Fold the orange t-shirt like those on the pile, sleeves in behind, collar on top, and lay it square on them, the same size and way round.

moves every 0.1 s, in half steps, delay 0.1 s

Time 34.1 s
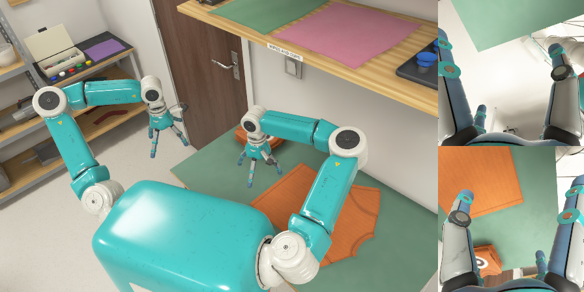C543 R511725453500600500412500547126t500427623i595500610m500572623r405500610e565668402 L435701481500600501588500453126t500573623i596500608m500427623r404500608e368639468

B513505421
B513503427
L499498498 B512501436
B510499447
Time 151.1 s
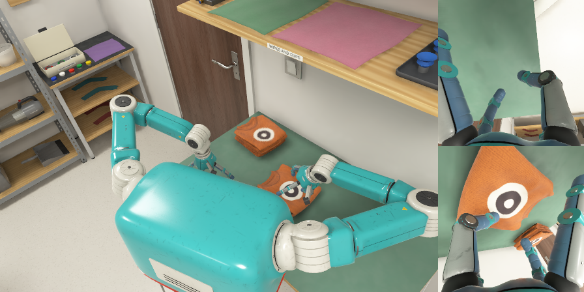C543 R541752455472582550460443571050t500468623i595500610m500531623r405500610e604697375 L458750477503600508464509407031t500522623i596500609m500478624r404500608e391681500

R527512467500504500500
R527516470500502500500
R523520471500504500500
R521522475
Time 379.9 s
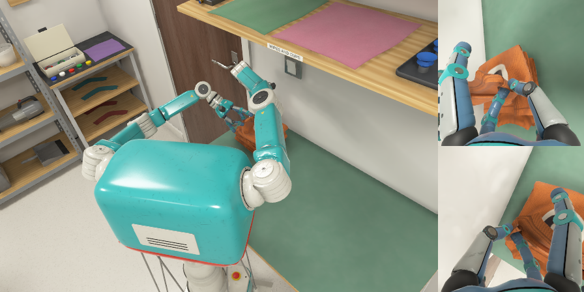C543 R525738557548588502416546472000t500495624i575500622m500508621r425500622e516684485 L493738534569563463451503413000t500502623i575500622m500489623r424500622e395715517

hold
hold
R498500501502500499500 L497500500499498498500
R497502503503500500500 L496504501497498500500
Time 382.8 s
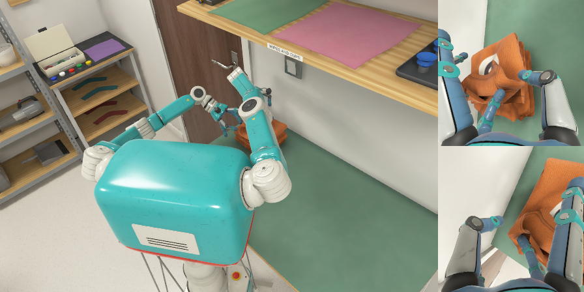C543 R521744562548587510417549475032t500477623i593500612m500523623r406500611e508690485 L488745540573557461457494410032t500523623i595500609m500478623r404500609e392720516

R496484501i503500498r498500498 L491492505
R497482500503500500500 L490490506
R497480500504498502500i503500497r497500497 L487486506
R499478498i501500499r497500497 L485484504
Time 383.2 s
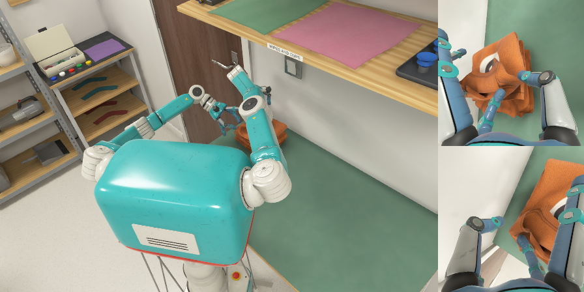C543 R520741563548587512416549476031t500478623i595500609m500522623r406500610e511687485 L486744541573557462457494410031t500522623i596500609m500478623r404500609e391719516

R497478497503500503500 L483482504
R496476495503500503500r498500498 L478480505
R499474496504502505500e522472498 L477478506503500503500
R499474496506504508500e524470498 L474478503506500508500
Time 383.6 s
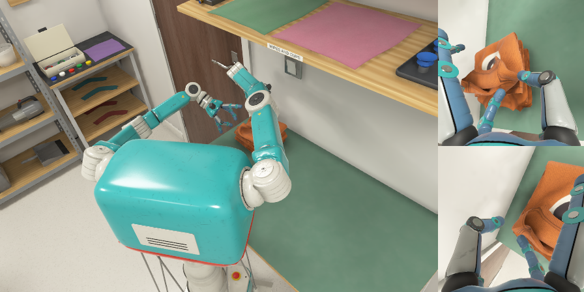C543 R520737562546588514415548476031t500478623i596500609m500522623r406500610e515682485 L482740543573557462457494410031t500522623i596500609m500478623r404500609e387718517

R501474494508506509500 L469474500511500509500e474490506
R501474492507508512500 L466472497511500509500
R500476487507510512500 L465474495509498511500
R500476487507510512500r498500498 L464472494508498509500
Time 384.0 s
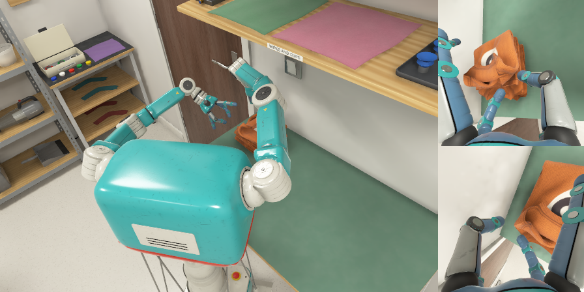C543 R520733562541590516412543482031t500478623i596500609m500522623r406500611e521678484 L476736543569563466458497409031t500522623i596500609m500478623r404500609e382716518

R501478486506508510500 L462474492508500509500
R501480486506508510500 L465476493506500508500
R501482489505506509500 L474480493505500506500
R501486492504504507500r498500498 L479484494504500505500
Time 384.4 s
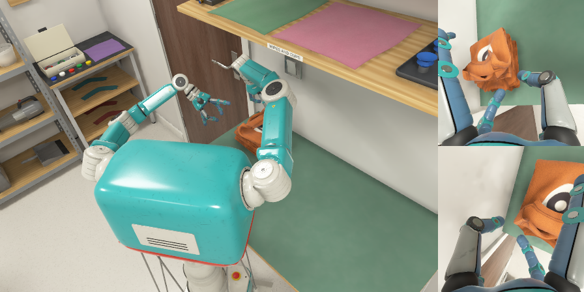C543 R520728559534592519407536491031t500478623i596500609m500522623r407500611e530673482 L468731542565570471459499409031t500522623i596500609m500478623r404500609e374712520

R499490493503502503500 L486488496503500503500
hold
Rr498500498
R502498499r496500496
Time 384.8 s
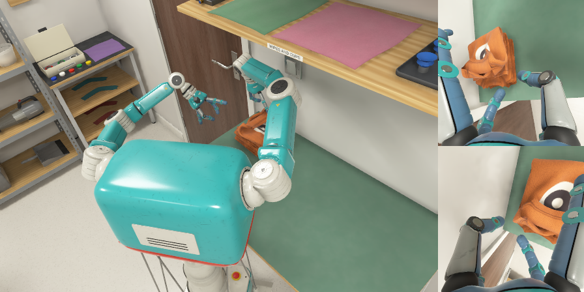C543 R520727558532593520406534493031t500478623i596500609m500522623r408500612e531672481 L465729542563572472459500409031t500522623i596500609m500478623r404500609e372711520

hold
hold
R498498494500504503500t500492500m500508500
R497498490501508507500t500485500m500515500
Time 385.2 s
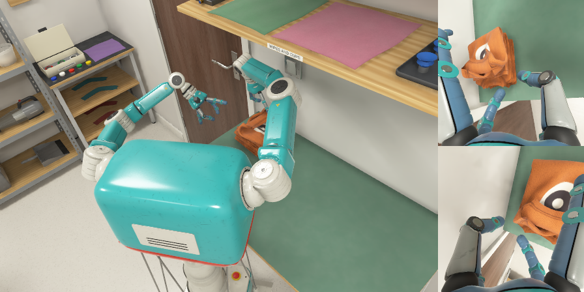C543 R520727558532593519406533494033t500477623i596500609m500523623r408500612e531672481 L465729542563572472459500409031t500522623i596500609m500478623r404500609e373711520

R497496487501510510500e514490491
R497496484502512512500
R494496484503512513500
R496498483502514514500
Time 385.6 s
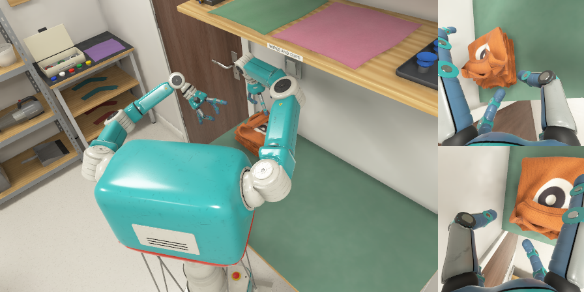C543 R519727555525595518403525502060t500463623i596500609m500536623r408500612e535671480 L465729542563572472459500409031t500522623i596500609m500478623r404500609e373711520

R495500481501516517500
R493500480501518517500
R495500478503518519500
R495502478503518519500
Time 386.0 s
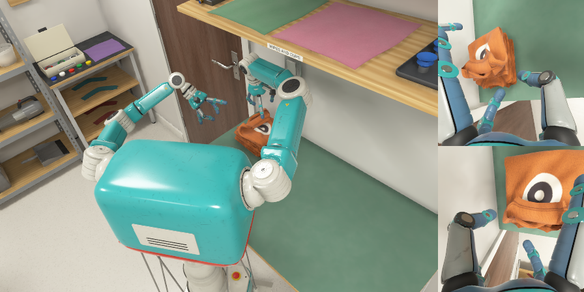C543 R517728551515597517402513514061t500463623i596500609m500537623r408500612e541671477 L465729542563572472459500409031t500522623i596500609m500478623r404500609e373711520

R495502478502520522500
R495504481502522522500
R495504481502522522500
R495504481504522523500
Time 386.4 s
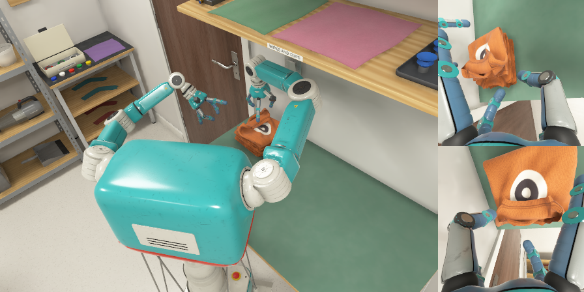C543 R516729547503598517405497530061t500463623i596500609m500537623r408500612e548672474 L465729542563572472459500409031t500522623i596500609m500478623r404500609e373711520

R496506483502524524500
R496508483502524524500
R497508484502524524500
R497508487505524525500e533508477
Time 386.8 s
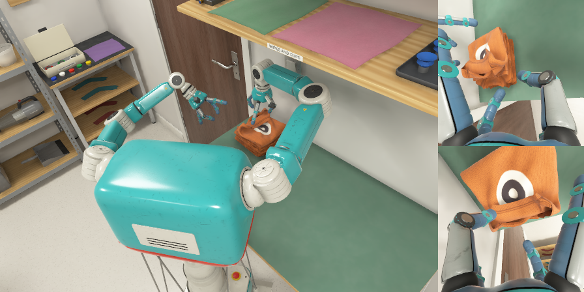C543 R515731544488597520414480546061t500463623i596500609m500537623r408500612e556675470 L465729542563572472459500409031t500522623i596500609m500478623r404500609e373711520

R498510488505524525500
R498510488502524524500
R498510491502524524500
R499510496504522523500
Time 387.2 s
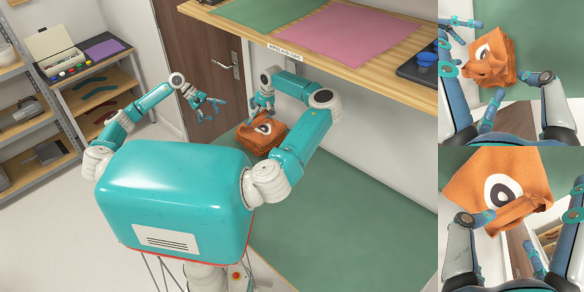C543 R514734542475593526428464560061t500463623i596500609m500537623r408500612e562677465 L465729542563572472459500409031t500522623i596500609m500478623r404500609e373711520

R500512497506518516500
R499516498505514509500
R500520500505512503500
R500522500505510503500
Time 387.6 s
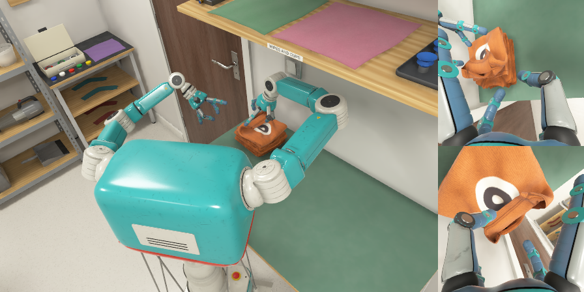C543 R514738543471590532439456566061t500463623i596500609m500537623r408500612e565680463 L465729542563572472459500409031t500522623i596500609m500478623r404500609e373711520

R502522499505510503500
R499520498505510503500
R499520498504510505500
R497516500504508505500
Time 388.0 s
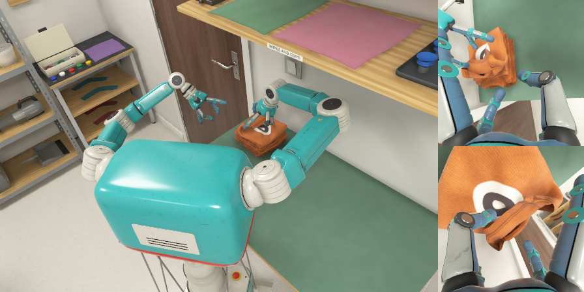C543 R514743543470588538446452569061t500463623i596500609m500537623r408500612e567683462 L465729542563572472459500409031t500522623i596500609m500478623r404500609e373711520

R498512501505506503500
R497510503504504502500
R495508504
R492506506500502500500e489498512
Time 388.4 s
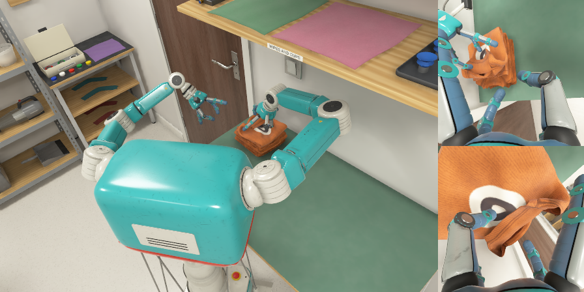C543 R514746544470586541449450570061t500463623i596500609m500537623r408500612e567685462 L465729542563572472459500409031t500522623i596500609m500478623r404500609e373711520

R492504509
R492500509
R494500505
R495500504
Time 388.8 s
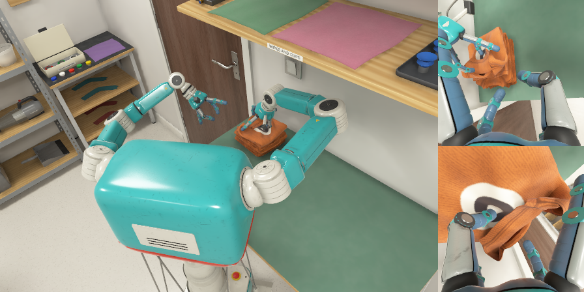C543 R512747546471586541449450570061t500463623i596500609m500537623r408500612e565685464 L465729542563572472459500409031t500522623i596500609m500478623r404500609e373711520

R497498503
hold
R499496498
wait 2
R498498501
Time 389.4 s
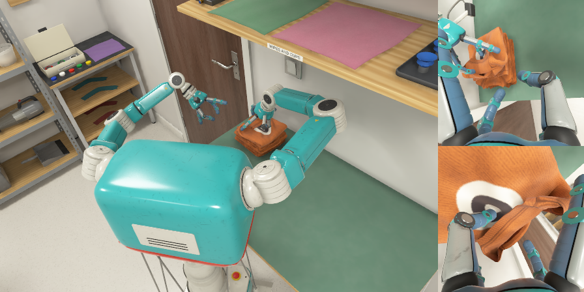C543 R512747546471586541449450570061t500463623i596500609m500537623r408500612e564685464 L465729542563572472459500409031t500522623i596500609m500478623r404500609e373711520

R495500504
R492500506
R492500509499498498500
R489498512
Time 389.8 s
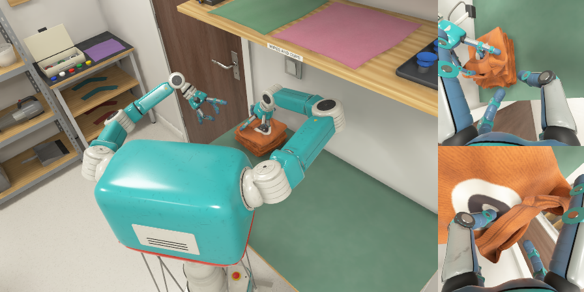C543 R511748548471587540449450570061t500463623i596500609m500537623r408500612e563686466 L465729542563572472459500409031t500522623i596500609m500478623r404500609e373711520

R487498513500500500500
R489498515
R489496515
R487492513
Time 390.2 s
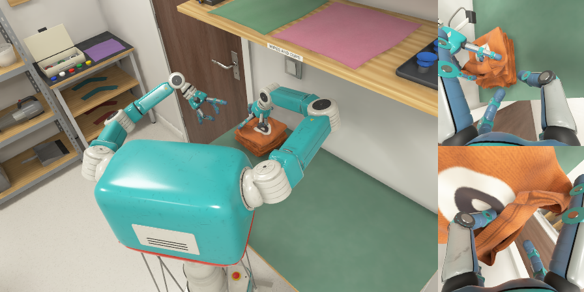C543 R508748551471587540449450570061t500463623i596500609m500537623r408500612e559687469 L465729542563572472459500409031t500522623i596500609m500478623r404500609e373711520

R489488512
R491484511
R489480509
R488478507
